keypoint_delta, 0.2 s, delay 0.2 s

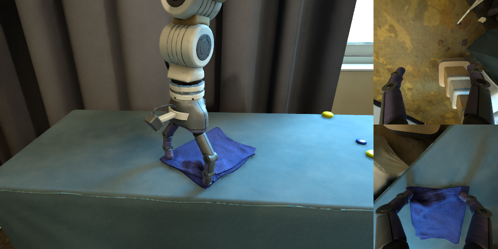R -6 303 436, -2 100 2, -66 -3 75, 95, tips 0 -55 146, 0 57 146. L -845 97 195, 0 100 0, 78 0 63, 126, tips 0 75 146, 0 -74 147. Camera 320, -1 44 90, 100 3 0

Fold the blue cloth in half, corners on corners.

R500472500486499516513499486t500500501i500498500 L500500500
